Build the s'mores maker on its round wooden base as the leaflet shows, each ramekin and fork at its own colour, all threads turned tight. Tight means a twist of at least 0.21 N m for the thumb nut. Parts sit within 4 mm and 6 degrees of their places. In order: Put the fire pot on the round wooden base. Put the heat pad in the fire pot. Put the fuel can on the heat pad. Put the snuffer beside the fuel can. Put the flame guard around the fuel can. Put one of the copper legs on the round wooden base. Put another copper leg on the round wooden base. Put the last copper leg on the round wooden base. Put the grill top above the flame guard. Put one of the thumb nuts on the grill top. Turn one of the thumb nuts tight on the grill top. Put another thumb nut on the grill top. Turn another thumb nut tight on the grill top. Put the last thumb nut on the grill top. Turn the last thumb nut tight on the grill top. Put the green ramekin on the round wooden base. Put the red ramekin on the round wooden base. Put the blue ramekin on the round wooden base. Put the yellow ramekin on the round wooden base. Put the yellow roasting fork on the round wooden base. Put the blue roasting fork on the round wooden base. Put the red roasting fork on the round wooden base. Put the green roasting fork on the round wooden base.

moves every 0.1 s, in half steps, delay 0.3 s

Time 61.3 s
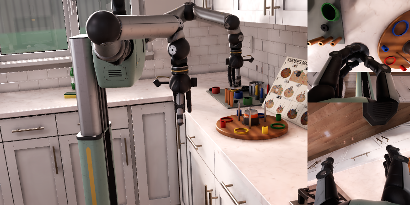C515 R523598562500600500515500599126t500425645i523574647m500574647r477574647e465517518 L604607711500600500505500400011t500512644i523495645m500484647r477495645e551514758

L507514378499528498500e525506389
L503516377499526498500
L499516384500524500500
L497518394500522500500
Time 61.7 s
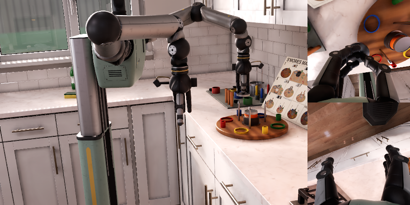C515 R523599562500600500515500599126t500425645i523574647m500574647r477574647e465517518 L607610683500600500484500401011t500513644i523495645m500484647r477496645e560516736

L492516413498520499500
L488512437499514498500
L490508468499508498500
hold
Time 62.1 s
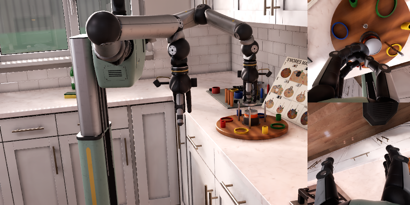C515 R523599561500600500515500599126t500425645i523574647m500574647r477574647e465517518 L607615657500600501465501406011t500513644i523495645m500484647r477496645e562519711

L499498504
hold
hold
hold
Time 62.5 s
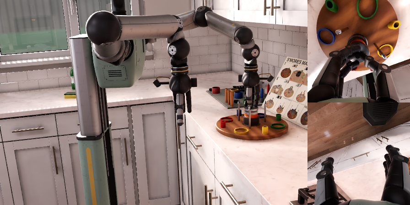C515 R523599562500600500515500599126t500425645i523574647m500574647r477574647e465517518 L606617647501600500458501409011t500513644i523495645m500484647r477496645e561520704

hold
L499498504
L498498506
hold
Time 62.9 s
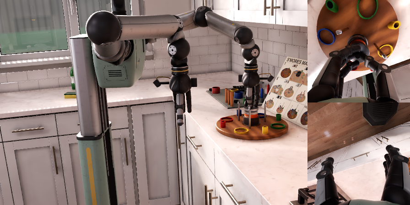C515 R523599562500600500515500599126t500425645i523574647m500574647r477574647e465517518 L606617647501600500458500409011t500513644i523495645m500484647r477496645e561521704

hold
hold
L498504501
L497510503
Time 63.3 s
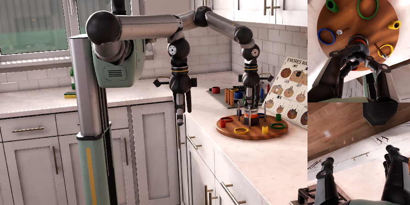C515 R523599562500600500515500599126t500425645i523574647m500574647r477574647e465517518 L606617648501600500459500409011t500513644i523495645m500484647r477496645e561521704

L497516503
L497516503
L497510503
L497502503
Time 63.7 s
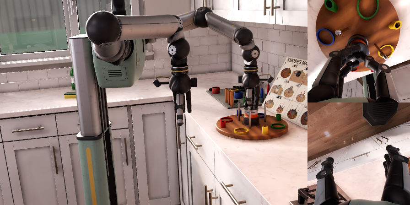C515 R523599562500600500515500599126t500425645i523574647m500574647r477574647e465517518 L606618648501600500458500409011t500513644i523495645m500484647r477496645e562521704

hold
hold
Lt500496499m500506498
Lt500499500m500502500
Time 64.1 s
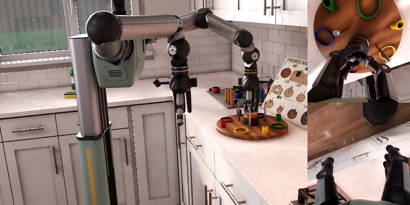C515 R523599562500600500515500599126t500425645i523574647m500574647r477574647e465517518 L606621648501600500459500409011t500513644i523495645m500484647r477496645e562523704

Lt500501500m500499500
Li500499500r500499500
Lt500501500i500498500m500499500r500498500
Lt500501500m500499500
Lt500503500i500496500m500497500r500496500
Lt500508500i500490501m500492500r500490501
Lt500509500i500488501r500488501
Lt500506500m500495500r500490501
Lr500494501
hold
